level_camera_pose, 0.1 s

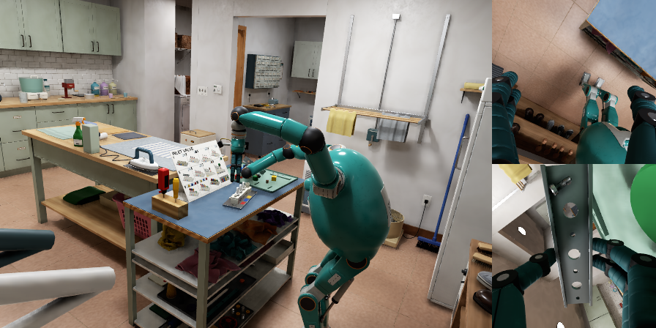R 107 695 2227, 23 8 97, -50 86 5, 36, tips 0 -27 145, 12 26 146, -12 27 146. L -9 441 1303, 0 100 1, 3 -1 100, 126, tips 0 75 145, 12 -74 147, -12 -74 147. Base. Camera 1597, 2 29 96, 100 -7 0
R527674807523508597450586505036t500500500i500500500m500500500 L498610576500600501503499600126t500500500i500500500m500500500 B500500500

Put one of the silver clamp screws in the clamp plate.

R534673813523504597448585509021t500520493i500484495m500484495
